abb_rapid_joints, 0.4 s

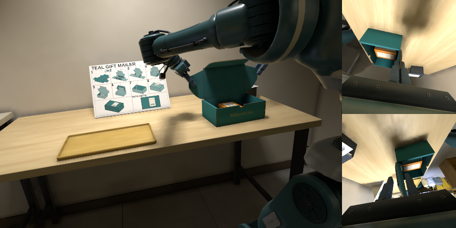R joints 66 25 -50 60 92 -87 -65, 588 -111 187, -4 63 -78, -100 -4 2, 32. L joints 77 43 -79 62 118 -77 -77, 576 223 168, 0 -61 -79, 100 1 -1, 2. Torso joints 405. Base. Camera -390 519 380, 93 -17 -33, -21 -97 -8
T_ROB_R: MoveAbsJ [66.1,24.7,-49.8,59.9,92.1,-87.4,-65.1], vmax, fine, tool0;
T_ROB_R: g_MoveTo 31.6;
T_ROB_L: MoveAbsJ [77.3,42.9,-79.4,61.8,117.6,-76.7,-76.6], vmax, fine, tool0;
T_ROB_L: g_MoveTo 2.3;
Set_torso [404.6];
Set_base [0.0,0.0,0.0];

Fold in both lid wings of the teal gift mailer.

T_ROB_R: MoveAbsJ [65.0,23.0,-50.4,58.8,91.1,-85.7,-65.7], vmax, fine, tool0;
T_ROB_R: g_MoveTo 0.2;
T_ROB_L: MoveAbsJ [77.2,42.9,-79.4,61.8,117.7,-76.8,-76.7], vmax, fine, tool0;
T_ROB_L: g_MoveTo 0.0;
